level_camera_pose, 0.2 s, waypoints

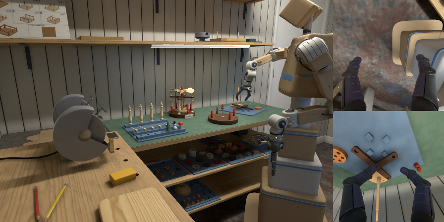R 645 376 1889, -14 94 32, -99 -10 -13, 56, tips 0 -36 146, 0 36 147. L 538 558 1041, 0 100 0, 39 0 92, 126, tips 0 75 146, 0 -74 147. Base. Camera 1263, 0 24 97, 100 1 0
R661594722486594532401490487056t500500500i500500500 L634640510500600500539500592126t500500500i500500500 B500500500

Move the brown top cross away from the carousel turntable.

R668597732490594532401490496056
